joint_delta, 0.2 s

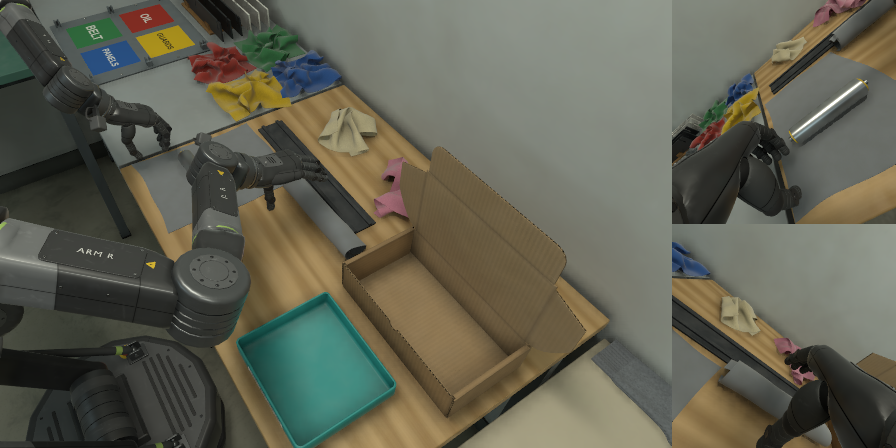R joints 65 34 -90 102 10 -67 85, 547 -97 86, 32 0 -95, 95 3 32, 96, tips 15 -12 123, 21 106 124, 4 107 126, -12 107 121, -28 104 102. L joints 80 62 -120 134 16 -66 97, 350 221 53, 2 0 -100, -100 0 -2, 44, tips 15 -17 124, 21 -76 125, 4 -76 125, -13 -77 121, -27 -79 109. Torso joints 383. Base. Camera 211 -774 841, 36 55 -76, 84 -55 0

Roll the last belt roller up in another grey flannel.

R497491505520519468500499t500505502i500495502m500496499r500496500l500498501 L500500500500500500500499t500500500m500500500r500500500l500500500 B500500500
